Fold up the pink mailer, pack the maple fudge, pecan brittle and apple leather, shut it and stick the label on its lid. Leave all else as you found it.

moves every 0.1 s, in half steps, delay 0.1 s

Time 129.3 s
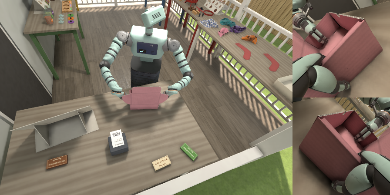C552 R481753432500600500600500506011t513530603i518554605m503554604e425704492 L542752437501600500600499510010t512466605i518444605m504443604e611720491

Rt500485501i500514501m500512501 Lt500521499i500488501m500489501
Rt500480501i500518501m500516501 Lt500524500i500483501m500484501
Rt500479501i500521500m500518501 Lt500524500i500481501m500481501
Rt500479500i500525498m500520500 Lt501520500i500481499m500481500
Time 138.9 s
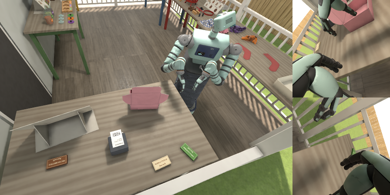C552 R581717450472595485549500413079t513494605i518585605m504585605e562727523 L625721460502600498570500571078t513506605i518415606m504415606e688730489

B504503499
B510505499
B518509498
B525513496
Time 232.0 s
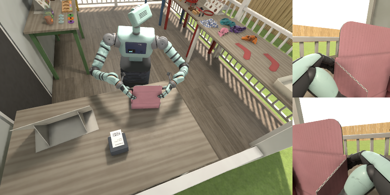C552 R489711424582558503518481404080t513488602i517581605m503580605e399720492 L539711428419557490502520598054t512499604i518431606m504432605e605716518

R474498502t500507502i500499501 L526500507t500493501
R467498497t500507501 L530498501
R464486491497500504500 L538500499498500496500t500496500
R467458488492502515500 L550504506495504489500t500496500
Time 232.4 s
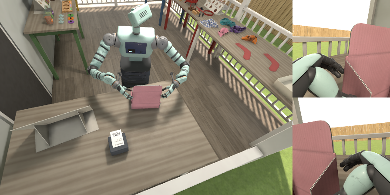C552 R482710423581559503518480404071t513497605i517581605m503581605e395718493 L546711428419558490503520598047t512492605i518432606m504432605e607715520

R474436488488504526500e486446469 L559510510491508482500e508498516
R483428488487504531500 L561522510488512477500
R495434489486504534500 L548540502489514474500
R512448492486504534500 L522560491491516473500
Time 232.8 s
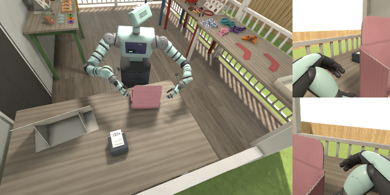C552 R477698420568573495520475405070t513498605i517580606m503581605e392708487 L558716429427568491513526596044t512489605i518432606m504432605e608715523

R529462496486504534500 L500576482491516473500
R542472499484504535500 L488582477493516472500
R552480501483504533500 L478580482495514476500
R562486502483506533500 L465564493495510482500
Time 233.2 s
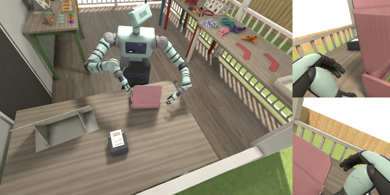C552 R484691418546587484524470408070t513498605i517580606m503581605e398696479 L558734425441581495530527591044t512489605i518432606m504432605e604719519

R574494505485506532500 L456548502496506488500
R590506506484504530500 L451534509
R599514506485502528500 L456520511
R598516507486502525500 L477508507
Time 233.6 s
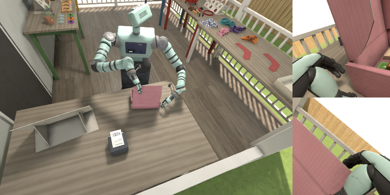C552 R504692418521593471529466411070t513498605i517580606m503581605e421687470 L548745426447585496536527590044t512489605i518432606m504432605e598725518

R577512506489504519500 L493500504
R538506505494502510500
hold
hold
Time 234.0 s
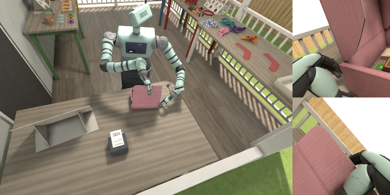C552 R515694418511593466531464412070t513498605i517580606m503581605e433685469 L547745426447585496535527590044t512489605i518432606m504432605e597725518

hold
R503502501486500494500
R504506500470500489500
R502510499464500487500
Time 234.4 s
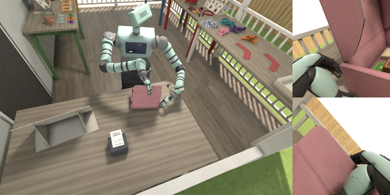C552 R515695418514590459530456415070t513498605i517580606m503581605e432686469 L547745426447585496535527590044t512489605i518432606m504432605e597725518

R500510500464500487500
R501506506464500487500
R503500510464500487500
R502500513464500487500e488526508
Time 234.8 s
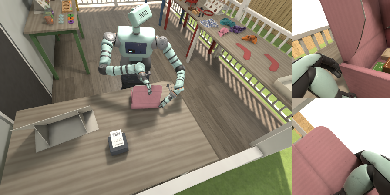C552 R516696417522574436524432431070t513498605i517580606m503581605e428695471 L547745426447585496535527590044t512489605i518432606m504432605e597725518

R500502513465500489500
R499508516468500489500
R500516522475500490500t500502500
R499528525494500496500t501503501i501499500
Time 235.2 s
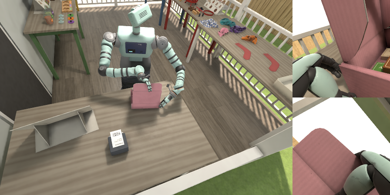C552 R516695421528554420518416449073t512496604i517582605m503581605e426701473 L547745426447585496535527590044t512489605i518432606m504432605e597725518

R497544524509500504500
R497558520512500505500i500496501
R498560510i500496501e495524512
R501542502487500496500t500499500i500497501e496518511
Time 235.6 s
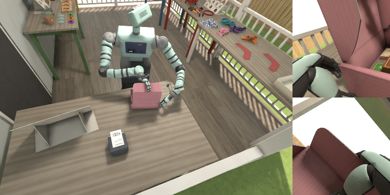C552 R516703426527558423519418445070t513499605i518581605m503581605e425707476 L547745426447585496535527590044t512489605i518432606m504432605e597725518

R501528497470500490500e499522512
R501526493465500489500e504524512
R502526490470500489500i500495500m500498500e507520510
R500512496495500498500
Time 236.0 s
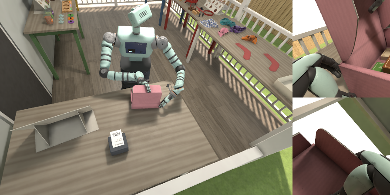C552 R516709425531535412511406466074t513498605i518585605m503585605e426713479 L547745426447585496535527590044t512489605i518432606m504432605e597725518

R497494504520500508500i499492501m500494500
R496480506530500511500
R496474504533500512500i500491502m500493501
R497466504533500512500i500493501e504472487
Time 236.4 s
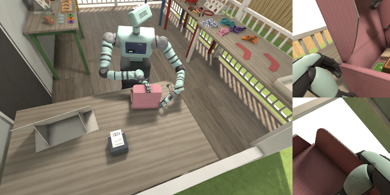C552 R516706426528551419517414452071t513498605i518581605m503581605e425711478 L547745426447585496535527590044t512489605i518432606m504432605e597725518

R498458505532500511500i500495501m500500501e510466484
R499454512532500511500m500502500
R502454517532500511500i500502500
R502454517532500511500i500505499m500502499
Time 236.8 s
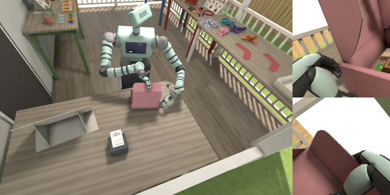C552 R516698428523572434523430432067t513498605i518575606m503579606e427705475 L547745426447585496535527590044t512489605i518432606m504432605e597725518

R501454515532500511500e535468489
R500452513530500511500
R501454511529500512500i500502500
R502472508519500506500i500501500
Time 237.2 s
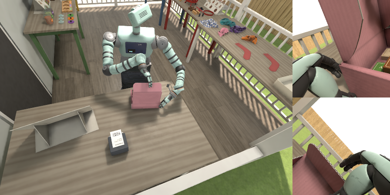C552 R516689431516587454529451418070t513498605i518580605m503581605e435698473 L547745426447585496535527590044t512489605i518432606m504432605e597725518

R500490504
R496496502500500500500
R496498502
R503494501503500501500t500497499i500503500m500503500
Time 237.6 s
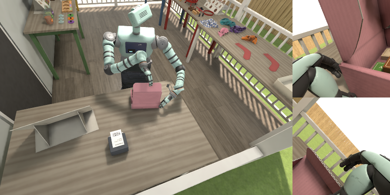C552 R516686432515590459530456415071t513498605i518581605m503581605e439696472 L547745426447585496535527590044t512489605i518432606m504432605e597725518

R522476491514500506500e529458492 L493502504
R544462480528500511500t500497500i500503500e550410488 L487504502
R559472466533498512500e555394494 L487504502
R560490454532496511500e564408508 L487504505
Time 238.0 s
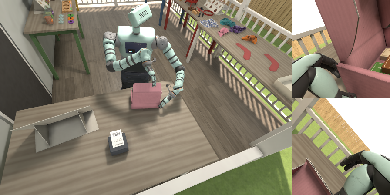C552 R525682427508597476533475409077t513494604i518584605m503584605e448679471 L545746426447585496535527590044t512489605i518432606m504432605e597726518

R552512456529494508500 L489504505
R542526468521492505500 L493500504
R521530501511494504500
R503528532503498501500
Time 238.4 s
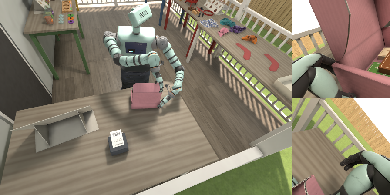C552 R534687422502600493538493408078t512494604i518584605m503584605e460672474 L544747426447585496535527590044t512489604i518432606m504432605e596726518

R494524546t500501500 Lt501500500
R493524548
R494530546
R496534540e481520494
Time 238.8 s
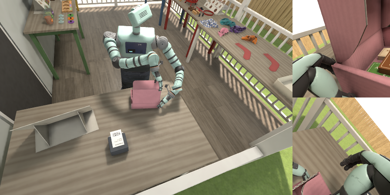C552 R533693432503600493538492408077t512495605i518584605m503584605e456680473 L544747426447585496535527590044t512489604i518432606m504432605e596726518

R497538533e479508493
R497544526t501500500e485516496
R496548511 Lt502500500
R499546498
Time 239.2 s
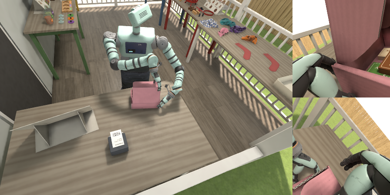C552 R532702437503600493538492408078t513493604i518584605m503584605e452683472 L544747427447585496535527590044t512489604i518432606m504432605e596726518

R498530496
Rt501503500
R498502501500500500500t500504501
hold
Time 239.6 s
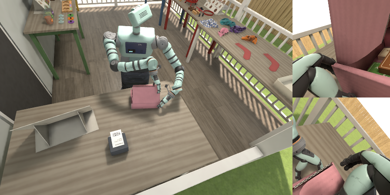C552 R532706436502600494538493408079t513492604i518584605m503584605e452686472 L544747426447585496536527590044t512489604i518432606m504432605e596726518

Rt500507501i500497500m500497500
R497502504497500499500t500512500i500491500m500491500
R496504509495500498500t500514500i500488500m500487500 Lt502500500
R497506513494500496500t500500501i500488500m500487500
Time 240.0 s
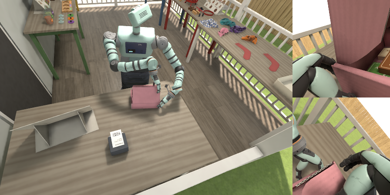C552 R532707437503600492538492408064t512500604i518576605m503576605e451686472 L544747426447585496536527590044t512489604i518432606m504432605e596726518

R497508513494500496500t501503501i500500501m500501500
R496510515494500496500t501506501i500502500m500504500
R494510519492500497500t501511500i500501500m500504500 Lt503499500
R494512523487500496500
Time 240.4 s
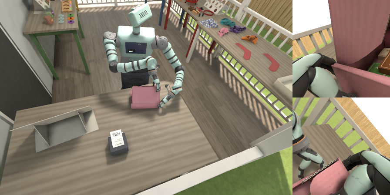C552 R532708440505599489538488408060t511502605i518574606m503575605e449688472 L544747426447585496536527590044t512489604i518432606m504432605e596726518

R493516526483500493500i500498500m500499500
R492522529482500491500t501505500i500497500m500497500
R494528532480500492500i500495500m500497500
R492534533475500490500m500497500
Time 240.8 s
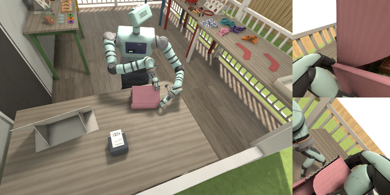C552 R531712446510597476537474411054t512507605i518574606m503574605e446694473 L544747426447585496536527590044t513489604i518432606m504432605e596726518

R493538530472500489500i500494500m500498500
R493538526472500489500t500505500
R494536519474500488500m500499500
R495536516477500489500e487524509
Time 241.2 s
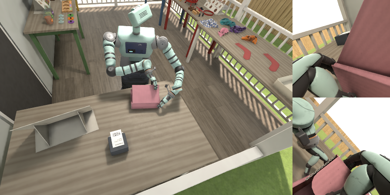C552 R530721452519587455533451419053t512507605i518573605m503571605e441705476 L544747427447585496536527590044t513489604i518432606m504432605e596726518

R496536515480500492500e490520507
R496534513484500495500e494520510 L498498501t501499501
R496534511e497518508
R500524509511500504500
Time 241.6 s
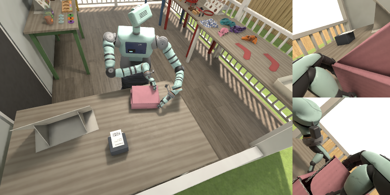C552 R529728455523581445531441426052t513507605i518572605m503571605e439709478 L544747426447585496536527590044t513489605i518432606m504432605e596726518

R502514508526500512500
R501506506532500515500t499506499i499495500m500497500
R501506506535500516500t501505499m500496500e513492500
R500508504537500515500t501505500i500495500m500496500 Lt500500499
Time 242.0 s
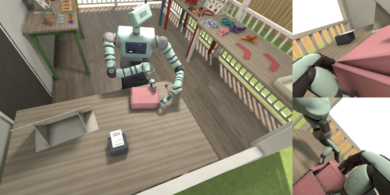C552 R530731457515591463535459416045t512513605i518570605m503570605e441710478 L544747426447585496536527590044t514489605i518432606m504432605e596726518

R499510503534500514500t500497500i500499500m500498500
R499508503522500509500
hold
Rt500498500
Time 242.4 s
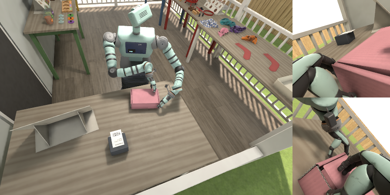C552 R530733457507598482538481409044t512511604i517568605m503568605e444708478 L544747426447585496535527590044t513489604i518432606m504432605e596726518

hold
R498502501508500503500
R500510500520500508500 Lt499500500
R500510500520500508500
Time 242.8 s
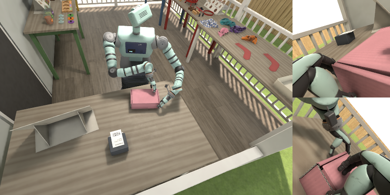C552 R530735458504599489538488408045t512511604i517568605m503568605e445708478 L544747426447585496535527590044t513489604i518432606m504432605e596726518

R498504501
hold
hold
R494464501t500503500i500497500m500497500 L530482494499502498500t500497500i500503500m500504500
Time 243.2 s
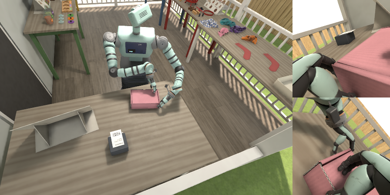C552 R530735458503600493538493408045t512511604i517568605m503568605e446708478 L544747426447585496535527590044t512489604i518432606m504432605e596726518

R486432494497502499500t500505500i500495500m500495500 L557464485496504497500t500495500i500505500m500505500
R459442476488506499500m500495500 L548456485491514496500i500505500m500505500
R431468461479510497500t500504500m500499500 L528452488485524492500t500496500i500506500m500505500
R415484451476510497500t501512498i500493498m500496499e421500491 L513452491482528491500t500496500i500506500m500505500
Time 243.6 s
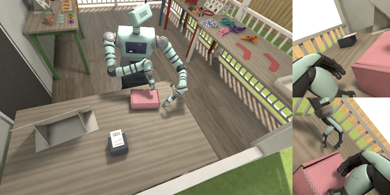C552 R521724452504599484534484407036t513515604i517564606m503564605e439705476 L554738423449586495546531583034t513484604i518438606m504437605e599720514

R413492448476510497500t500502500i500498500m500499500e417500495 L509454491480528492500i500506500m500505500
R414496449473512496500t500499500i501500500e418502501 L509456491479528490500t500496500i500506500m500505500
R414496449473512496500i500503501e418500506 L509456491479528490500t500496500i500506500m500505500
R414496449476512497500e420496509 L509456491480528492500t500496500i500506500m500506500
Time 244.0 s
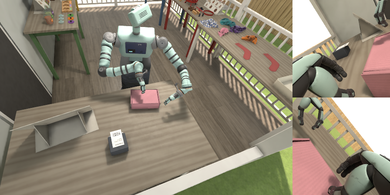C552 R504723441505594467527467409031t513518604i518561605m503562605e424705475 L556730421454588493563538568025t513481604i518444606m504443606e599717509

R414496449476512497500i500501500e422492515 L509456491482528491500t500496500i500506500m500506500
R414496449474510497500e424490518 L507456492482528491500t500496500i500507500m500506500
R416496449473510496500e428490521 L508456494482528491500t500496500i500507500m500506500
R416498449475512495500e434490524 L510458493482528491500t500496500i500507499m500506499
